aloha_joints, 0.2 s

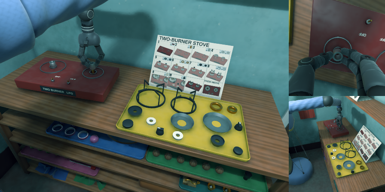R joints 99 14 -114 85 -69 11 53, 833 6 146, -1 0 -100, -30 95 0, 21, tips 0 -22 177, 15 21 178, -15 21 178. Torso joints 752. Base. Camera 14 -562 677, 75 24 -61, 33 -94 5
[1.730, 0.248, -1.992, 1.479, -1.208, 0.187, 0.927, 0.14, 0.000, -0.022, 0.177, 0.015, 0.021, 0.178, -0.015, 0.021, 0.178, 0.752, 0.000, 0.000, 0.000]

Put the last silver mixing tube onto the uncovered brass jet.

[1.731, 0.239, -1.995, 1.468, -1.198, 0.193, 0.933, 0.04, 0.000, -0.012, 0.173, 0.015, 0.014, 0.176, -0.015, 0.013, 0.175, 0.751, 0.000, 0.000, 0.000]
